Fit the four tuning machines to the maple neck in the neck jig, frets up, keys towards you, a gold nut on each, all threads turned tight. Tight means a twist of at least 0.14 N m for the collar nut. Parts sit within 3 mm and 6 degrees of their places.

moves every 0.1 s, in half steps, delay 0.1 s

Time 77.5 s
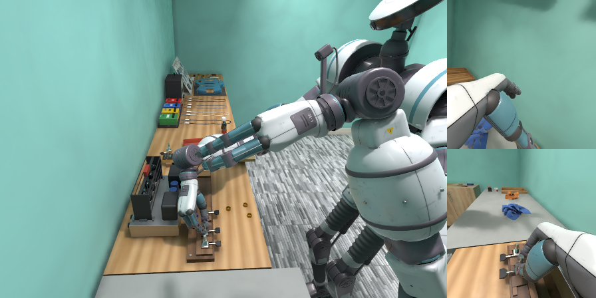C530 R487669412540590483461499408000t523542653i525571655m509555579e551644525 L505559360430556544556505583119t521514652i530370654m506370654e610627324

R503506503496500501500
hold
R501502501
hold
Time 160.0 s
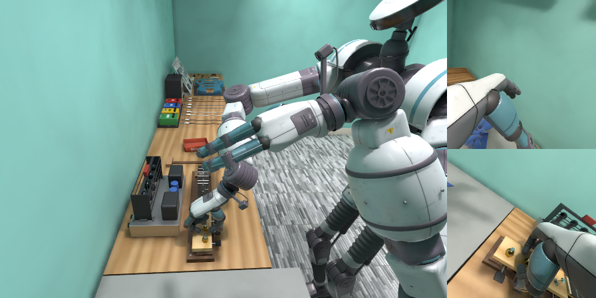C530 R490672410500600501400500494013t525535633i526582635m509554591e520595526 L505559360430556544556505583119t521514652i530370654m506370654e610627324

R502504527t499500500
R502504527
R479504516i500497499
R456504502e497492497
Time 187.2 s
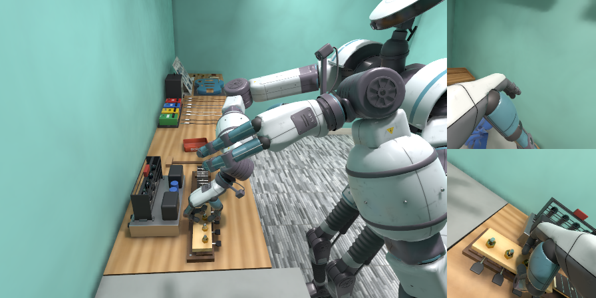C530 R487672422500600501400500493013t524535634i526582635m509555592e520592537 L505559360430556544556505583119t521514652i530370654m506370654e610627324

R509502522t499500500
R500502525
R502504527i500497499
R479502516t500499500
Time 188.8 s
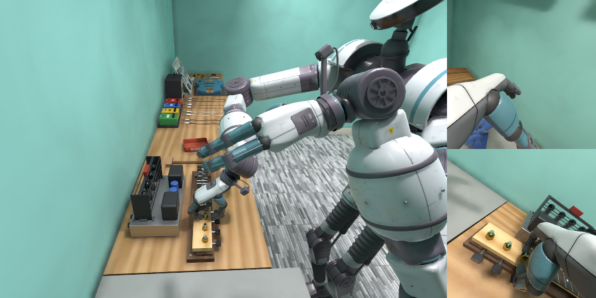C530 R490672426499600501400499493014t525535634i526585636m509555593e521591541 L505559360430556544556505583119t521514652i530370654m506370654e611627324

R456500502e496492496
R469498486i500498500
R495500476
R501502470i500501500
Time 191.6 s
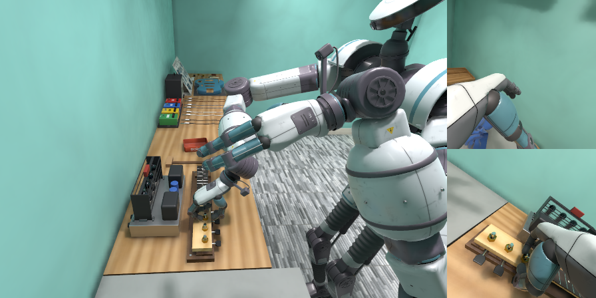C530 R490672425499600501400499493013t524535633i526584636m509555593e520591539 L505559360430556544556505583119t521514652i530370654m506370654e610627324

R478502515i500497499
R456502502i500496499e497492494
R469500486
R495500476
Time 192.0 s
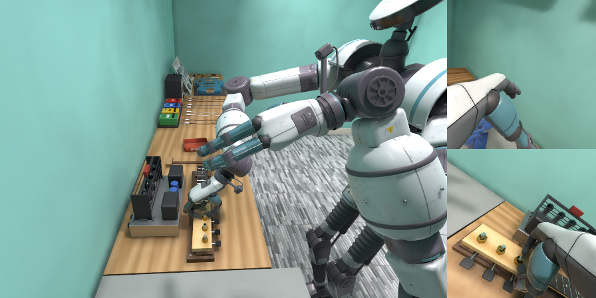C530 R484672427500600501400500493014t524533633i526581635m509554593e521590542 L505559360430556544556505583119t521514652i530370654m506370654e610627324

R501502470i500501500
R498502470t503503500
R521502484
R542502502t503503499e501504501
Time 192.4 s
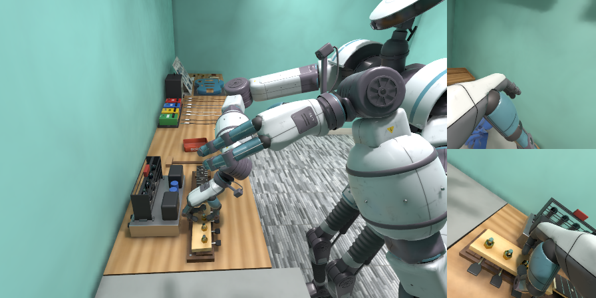C530 R485672422500600501400500493014t523533634i526582635m509554593e520591537 L505559360430556544556505583119t521514652i530370654m506370654e610627324

R533502515t501501499e502498513
R510506521
R502504527t499499500
R501504531
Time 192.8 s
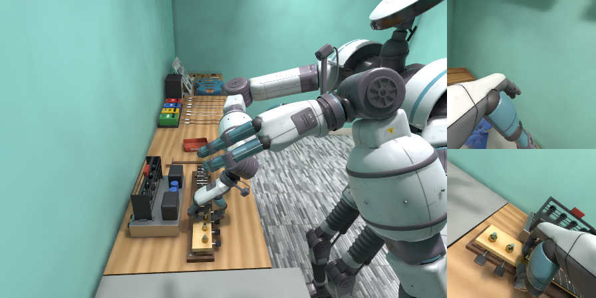C530 R490672424499600501400499492013t525535633i526584635m509554593e520591539 L505559360430556544556505583119t521514652i530370654m506370654e610627324

R479502519i499496500
R458502504i500496500
R469500486e494494483
R495500476i500501500e494496475
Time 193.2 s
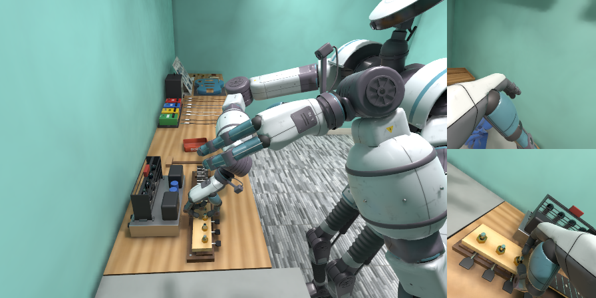C530 R484672428500600501400500493014t523533634i526581635m509554593e521591542 L505559361430556544556505583119t521514652i530370654m506370654e610627324

R499500469i500501500e495500470
R498500468t505503499
R518502481t506503499
R542506499t504504499
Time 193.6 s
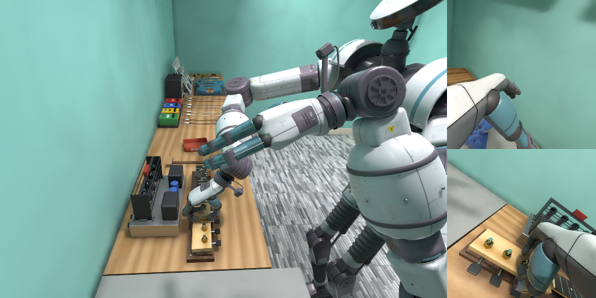C530 R485672422500600501400500492014t524533634i526582635m509554593e520590537 L505558360430556544556505583119t521514652i530370654m506370654e610627324

R533502515t501501500
R512504522t499500500e502496516
R502504527t498499500m500500501
R502502527
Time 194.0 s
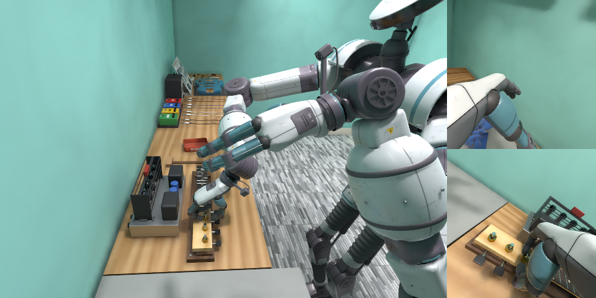C530 R490672425499600501400499492013t525536633i526584636m509554593e521591539 L505559360430556544556505583119t521514652i530370654m506370654e611627324

R479502516i500497499
R456502502i500496499
R467500488
R497500477i500499500e492496476
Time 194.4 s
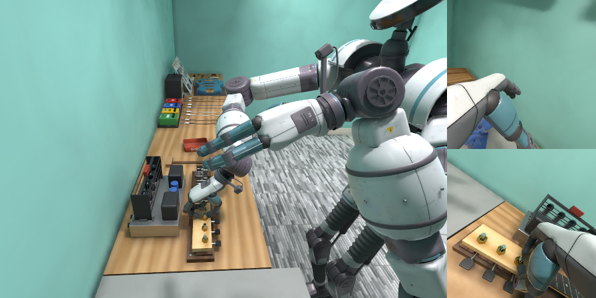C530 R484672427500600501400500493014t523533634i526581635m509554593e521591542 L505559360430556544556505583119t521514652i530370654m506370654e610627324

R499502469i500501500
R494500469t505503499
R498502487
R507504510t504504498
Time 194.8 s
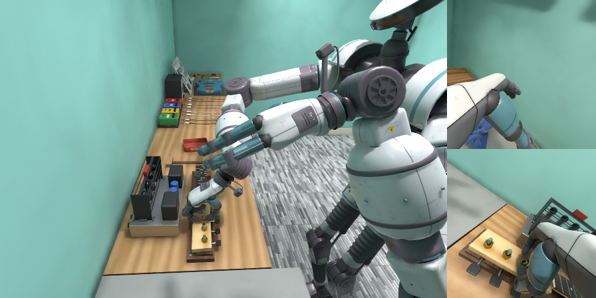C530 R485671422500600501400500492015t524532634i526582635m509554593e520590538 L505558360430556544556505583119t521514652i530370654m506370654e610627324

R512502517t502504498
R510500515
Rt499502499
Rt499501500
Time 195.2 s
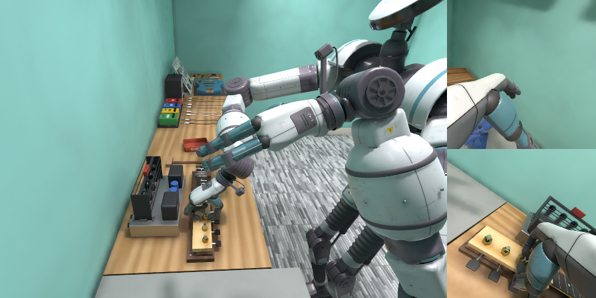C530 R487672425499600501400500493011t527536632i526582635m509554593e520591539 L505559360430556544556505583119t521514652i530370654m506370654e610627324

Rt498500500
Rt498500501
Rt499498501i500501500
R500496500t499498501
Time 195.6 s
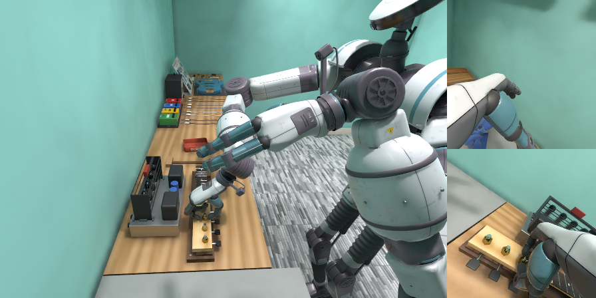C530 R487672425500600501400500493011t525536633i526582635m509554593e521591540 L505559360430556544556505583119t521514652i530370654m506370654e610627324

R500490500
R500482500
R500474500t500499500
R500466500e496476501
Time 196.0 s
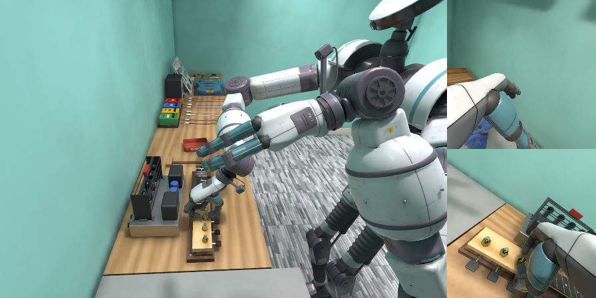C530 R486669425499600501400499493013t524534633i526583635m509554593e520590540 L505559360430556544556505583119t521514652i530370654m506370654e610627324

R503460503
R503460517500502500500
R509468537501506499500
R514480566501510499500e509486554
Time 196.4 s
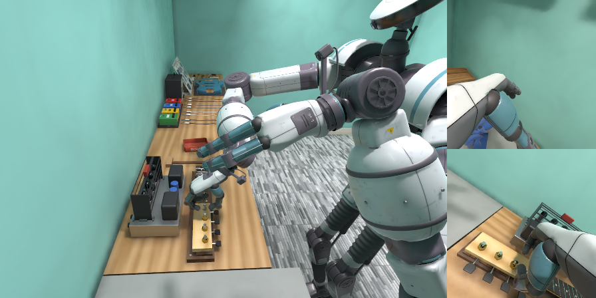C530 R487661427499600501400499494014t524534633i526583635m509554593e520585542 L505559360430556544556505583119t521514652i530370654m506370654e611627324

R520494592500514500500e518490573
R523502603500516500500e527496584
R524498604500516500500e531496583
R523498603501516499500e535494584
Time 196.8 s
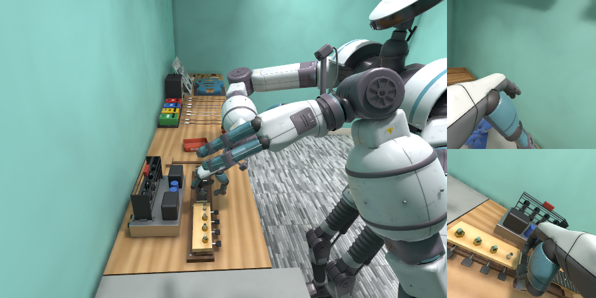C530 R492659447499600500400499504014t524534633i526583635m509554593e524584557 L505559360430556544556505583119t521514652i530370654m506370654e610627324

R524502604501516499500e540494583
R523500603501516499500e541490581
R524502604501516499500e545490580
R524502604501516499500e551490580
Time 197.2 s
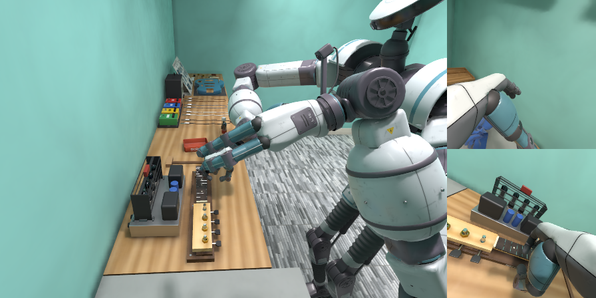C530 R497659469500600500401500516014t524534633i526583635m509554593e533582576 L505559360430556544556505583119t521514652i530370654m506370654e610627324

R523498603501516499500e555486578
R523500603501516499500e558484578
R523502603501516499500e562484577
R524502604500516500500e568482574
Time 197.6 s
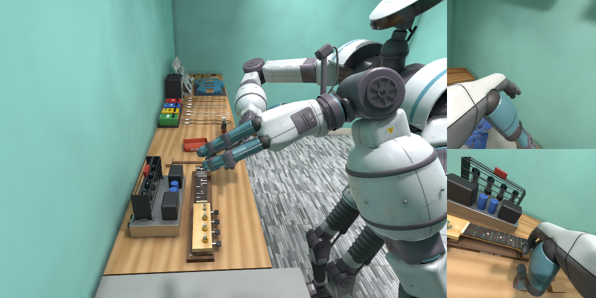C530 R502660492500600500404500528014t524534633i526583635m509554593e545579593 L505559360430556544556505583119t521514652i530370654m506370654e610627324

R523498603500516500500e572480569
R524500604501518499500e575480567
R524500604501516499500e577478561
R523500603503516500500e579478559
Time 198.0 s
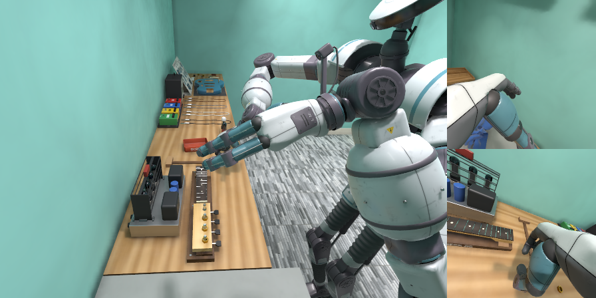C530 R508660514500600500408500540014t524534633i526583635m509554593e561575609 L505559360430556544556505583119t521514652i530370654m506370654e610627324

R523500603501516501500e583476555
R523500603500516500500e587470554
R524500604500516500500
R524502604501516499500
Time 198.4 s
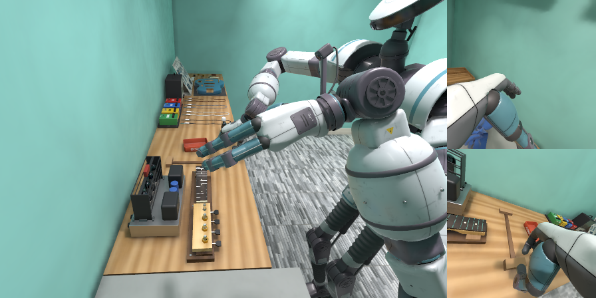C530 R513660537500600500414500550014t524534633i526583635m509554593e579569622 L505559360430556544556505583119t521514652i530370654m506370654e610627324

R524508601501516499500
R522522599500516500500
R521536593500514500500
R517558575500512500500
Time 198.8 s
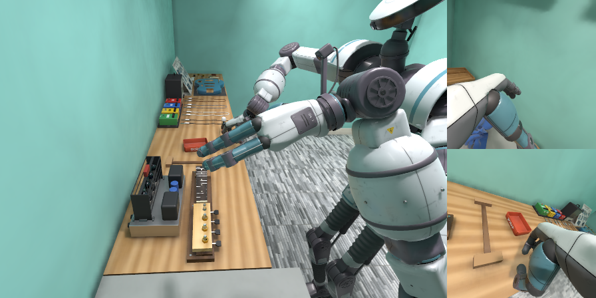C530 R518663558500600500420500560014t524534633i526583635m509554593e598564630 L505559360430556544556505583119t521514652i530370654m506370654e610627324

R511574552501508501500
R506576528
R503564508500502500500
R500534500
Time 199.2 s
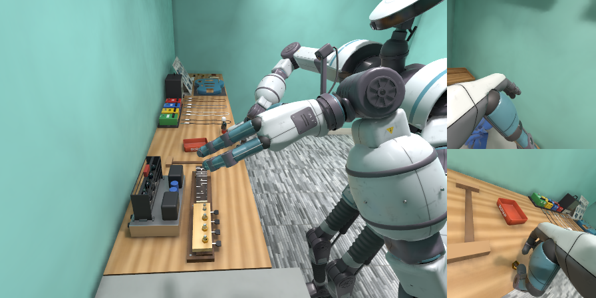C530 R520678568500600501423500564014t524534633i526583635m509554593e601564631 L505559360430556544556505583119t521514652i530370654m506370654e610627324

R501510499
R503500500
hold
hold
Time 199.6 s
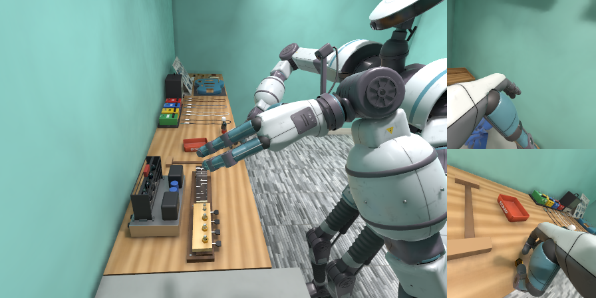C530 R521681568500600500423500564014t524534633i526583635m509554593e599565630 L505559360430556544556505583119t521514652i530370654m506370654e610627324

hold
hold
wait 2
R500502500
R500506500500504500500
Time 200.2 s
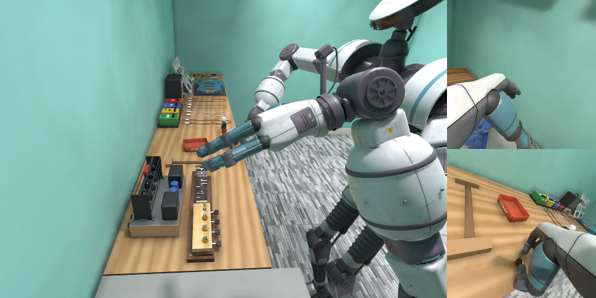C530 R520681568500600500423500564014t524534633i526583635m509554593e599565630 L505559360430556544556505583119t521514652i530370654m506370654e610627324

R500510500501506501500
R500512500501506501500
R500512500500504500500
R500510500
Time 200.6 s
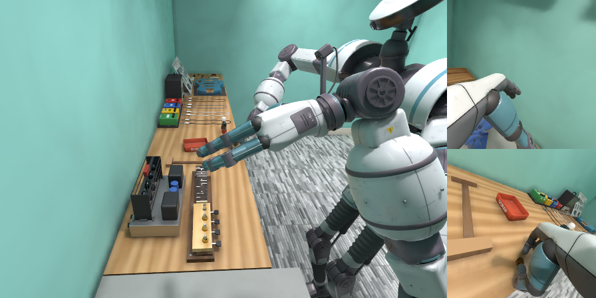C530 R520683568500600501426499567014t524534633i526583635m509554593e598567629 L505559360430556544556505583119t521514652i530370654m506370654e610627324

R500508500500502500500
R500506500
R500506500
R500504500
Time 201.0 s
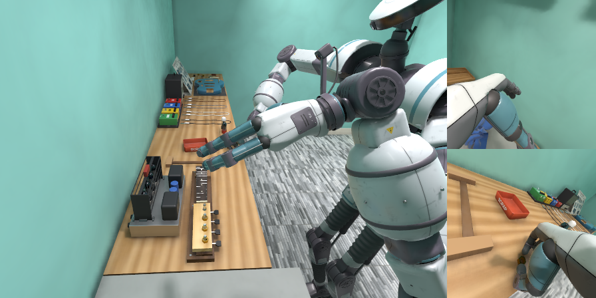C530 R520684568500600501427499568014t524534633i526583635m509554593e596568629 L505559360430556544556505583119t521514652i530370654m506370654e610627324

R500504500
R500504500
hold
R500500500
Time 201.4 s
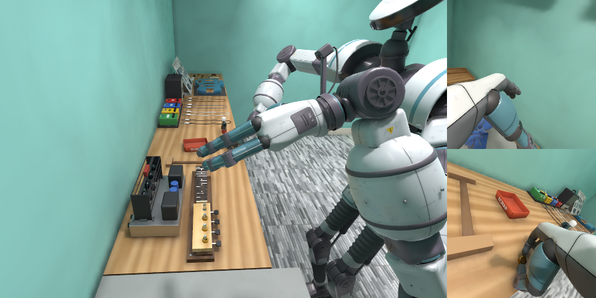C530 R520685568500600501427499568014t524534633i526582635m509554593e596568629 L505559360430556544556505583119t521514652i530370654m506370654e610627324

hold
hold
Ri499500501
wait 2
R500502500500498500500t500502500i500499501
R500502500500496500500t500505500i501495500
R501502499500494500500
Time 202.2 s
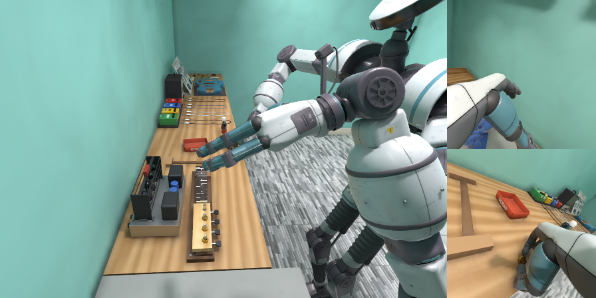C530 R520685568499600501426499567013t524535633i526582635m509554593e596568629 L505559360430556544556505583119t521514652i530370654m506370654e610627324

R501502499i501495500
R500500500500496500500i500495500
R500500500500494500500t500501500i500495500
Rt500497500i499500500
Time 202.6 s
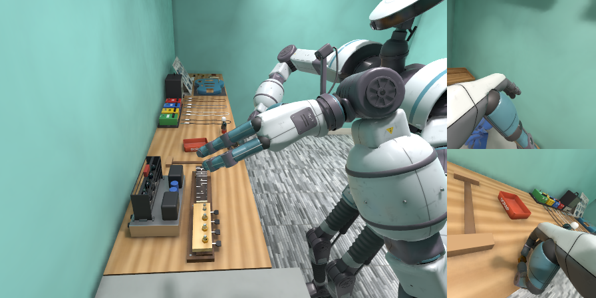C530 R520685568499600501423499564006t524538633i526575635m509554593e597567629 L505559360430556544556505583119t521514652i530370654m506370654e610627324

R500502500499496499500t500500499i500499499m500500499
R500502500499494499500t500503498i500498498m500500496
R500498500t501506498i501494498
R500480500500498500500m500500496
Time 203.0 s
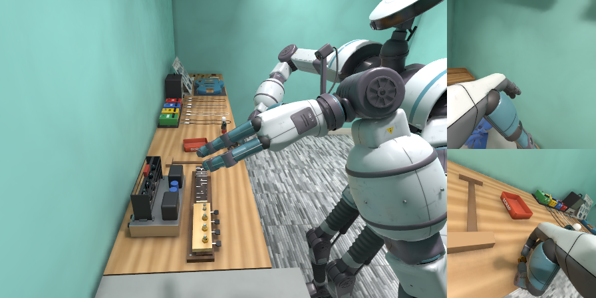C530 R521685568500600500421500561005t524538633i527574634m509554591e598567630 L505559360430556544556505583119t521514652i530370654m506370654e610627324

R499456499m500500496
R497434492500496500500t500505499i501495498m500500496
R494420477500490500500m500500496
R488420452500482500500t500506498i501494498m500500496
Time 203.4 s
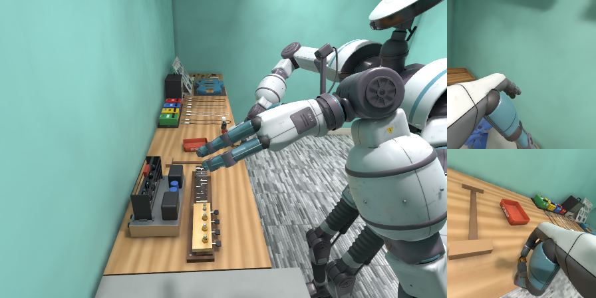C530 R520677567500600500420500560005t524539633i527573635m509554586e602564631 L505559360430556544556505583119t521514652i530370654m506370654e610627324

R480430428500474500500m500500496
R474450411500468500500
R473470404500464500500m500501497
R473486401497462500500
